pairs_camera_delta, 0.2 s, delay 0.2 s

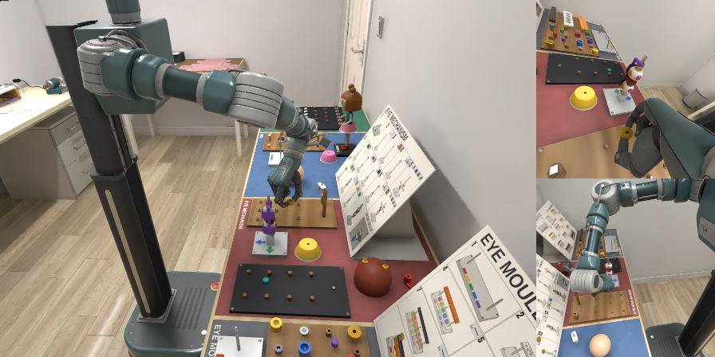R 65 76 958, 18 91 37, -72 38 -58, 8, tips 18 31 106, 18 63 108, 7 44 64, -10 41 57, -21 41 52. Base. Camera 615, -4 -85 -52

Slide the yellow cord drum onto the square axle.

position x=-37 y=-47 z=-79 rotation rx=-0.9 ry=+4.9 rz=+3.1 grip=-8 thumb thumb_x=+0 thumb_y=+2 thumb_z=-1 index index_x=+1 index_y=-5 index_z=-2 middle middle_x=+0 middle_y=+0 middle_z=+1 ring ring_x=-1 ring_y=+1 ring_z=+1 little little_x=+0 little_y=+0 little_z=+1 | base forward=+0 left=+0 turn_left=+0.0
